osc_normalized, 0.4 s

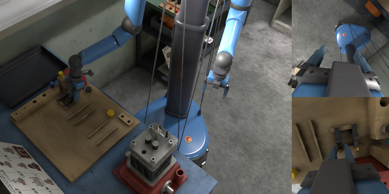R 390 -464 807, 24 -10 -97, -37 -93 0, 27. L 160 216 891, 0 0 -100, 0 -100 0, 94. Base. Camera 1188 216 2040, -59 -21 -78, -35 93 2

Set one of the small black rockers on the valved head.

[0.000, 0.000, 0.000, 0.000, 0.000, 0.000, 1.00, 0.000, 0.000, 0.000, 0.000, 0.000, 0.000, -1.00, 0.000, 0.000, 0.000]
